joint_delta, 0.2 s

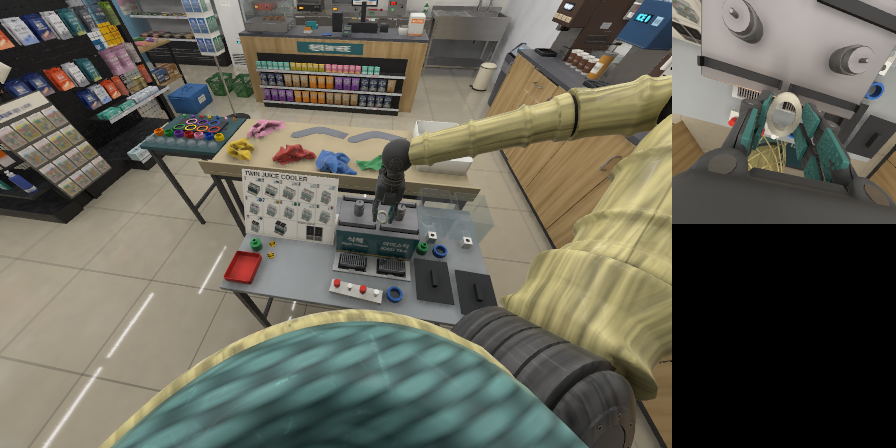R joints 140 64 25 128 -85 -63 81, 550 -364 277, 1 1 -100, -49 -87 -1, 40. Torso joints 727. Base. Head -21 50. Camera 121 -28 851, 60 -22 -77, -35 -94 0

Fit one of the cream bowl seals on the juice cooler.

R521537479452505472425499 B500500500 E500500
